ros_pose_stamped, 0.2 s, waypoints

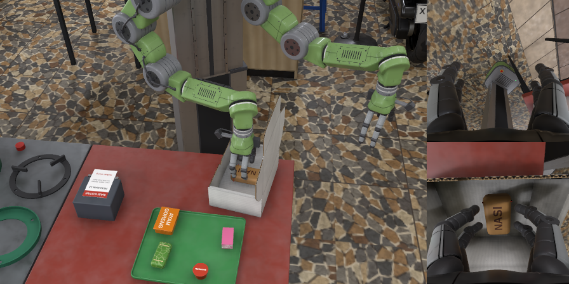R 324 -35 55, 0 0 -100, -79 62 0, 61, tips 18 -39 147, 18 37 147, -18 38 147, -18 -38 147. L 405 386 145, 0 0 -100, 57 -82 0, 126, tips 18 74 147, 18 -74 147, -18 -74 147, -18 74 147. Base. Camera 1348 -449 1179, -70 22 -68, 33 94 -4
right_pose: {position: {x: 0.3239, y: -0.0347, z: 0.0546}, orientation: {x: -0.438, y: 0.899, z: 0.002, w: 0.001}}
right_gripper: {position: 0.0608}
right_thumb: {thumb_x: 0.0184, thumb_y: -0.0394, thumb_z: 0.1465}
right_index: {index_x: 0.0184, index_y: 0.0373, index_z: 0.1469}
right_middle: {middle_x: -0.0184, middle_y: 0.0380, middle_z: 0.1467}
right_ring: {ring_x: -0.0184, ring_y: -0.0383, ring_z: 0.1468}
left_pose: {position: {x: 0.4053, y: 0.3862, z: 0.1452}, orientation: {x: 0.954, y: 0.299, z: 0.002, w: 0.001}}
left_gripper: {position: 0.1261}
left_thumb: {thumb_x: 0.0184, thumb_y: 0.0740, thumb_z: 0.1466}
left_index: {index_x: 0.0184, index_y: -0.0741, index_z: 0.1465}
left_middle: {middle_x: -0.0184, middle_y: -0.0741, middle_z: 0.1465}
left_ring: {ring_x: -0.0184, ring_y: 0.0741, ring_z: 0.1465}
base: {forward: 0.0000, left: 0.0000, turn_left: 0.000}

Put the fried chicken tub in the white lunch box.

right_pose: {position: {x: 0.3315, y: -0.0442, z: 0.0992}, orientation: {x: -0.414, y: 0.910, z: 0.002, w: 0.000}}
right_gripper: {position: 0.0823}
right_thumb: {thumb_x: 0.0184, thumb_y: -0.0491, thumb_z: 0.1465}
right_index: {index_x: 0.0184, index_y: 0.0503, index_z: 0.1469}
right_middle: {middle_x: -0.0184, middle_y: 0.0500, middle_z: 0.1467}
right_ring: {ring_x: -0.0184, ring_y: -0.0503, ring_z: 0.1468}
left_pose: {position: {x: 0.4052, y: 0.3863, z: 0.1453}, orientation: {x: 0.954, y: 0.299, z: 0.003, w: 0.001}}
base: {forward: -0.0002, left: 0.0001, turn_left: 0.000}
